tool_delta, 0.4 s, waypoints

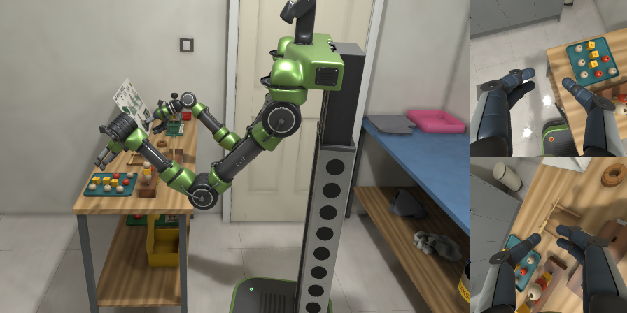R -367 721 1811, -57 79 23, 73 35 58, 24, tips 0 -21 146, 12 20 147, -12 20 146. L -446 675 1352, -55 82 17, 31 0 95, 42, tips 0 30 145, 12 -29 147, -12 -29 147. Base. Camera 904, 2 42 91, 100 -4 0

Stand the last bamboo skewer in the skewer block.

R485479599472471539501t500500500i500500500m500500500 L500500500500500500501t500500501i500499500m500499500
